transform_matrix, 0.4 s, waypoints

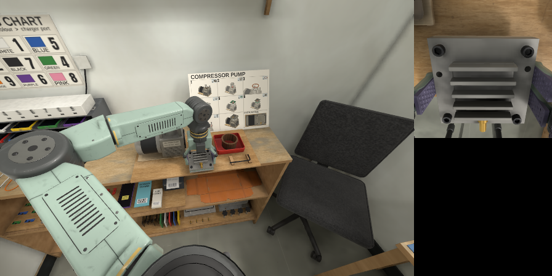R 659 -72 40, 0 0 -100, -4 -100 0, 96. Base. Head -11 42. Camera 238 -16 553, 72 -15 -67, -20 -98 0
matrix: 0.999 -0.038 0.000 0.659 -0.038 -0.999 0.000 -0.072 0.000 0.000 -1.000 0.040; gripper: 0.096
base: 0.000 0.000 0.000
head: -0.198 0.739

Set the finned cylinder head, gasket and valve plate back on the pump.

matrix: 0.999 -0.038 0.000 0.662 -0.038 -0.999 0.000 -0.069 0.000 0.000 -1.000 0.179; gripper: 0.086
